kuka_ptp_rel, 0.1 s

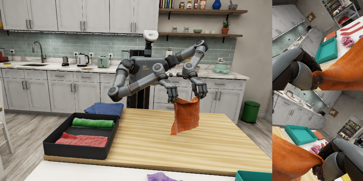R joints 39 38 -34 123 17 -92 58, 597 -110 1053, 25 5 -97, 97 -6 25, 0, tips 17 42 121, 25 58 124, 6 56 123, -13 54 121. L joints 121 64 -124 125 41 -50 109, 610 82 1059, 27 -1 -96, -96 3 -27, 1, tips 17 -41 122, 25 -59 124, 6 -59 125, -13 -54 121. Torso joints 639. Base. Camera 1382 -715 1388, -87 40 -28, 41 91 3

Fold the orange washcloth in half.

L: GRIP(0.0)
